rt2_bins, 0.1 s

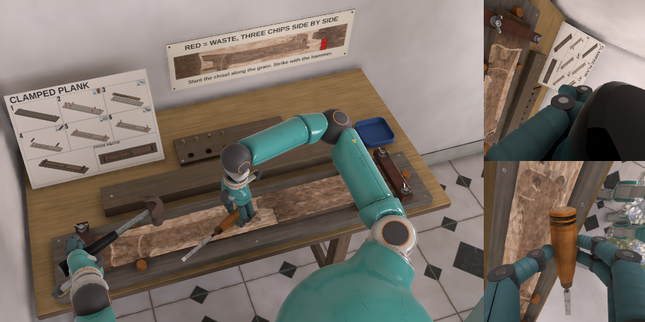R 448 -45 133, 1 0 -100, -100 -1 -1, 24, tips 0 -20 145, 12 21 146, -12 21 147. L 537 339 287, 84 -29 -46, 52 19 83, 0, tips 0 2 139, 12 34 63, -12 33 63. Base. Camera -197 511 1376, 48 -43 -77, -66 -75 0

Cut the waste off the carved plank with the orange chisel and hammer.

0 128 128 128 128 128 128 236 128 128 128 128 128 128 128 128 128 128 128 128 128 128 128 255 128 128 128 128 128 128 128 128 128 109 128 136
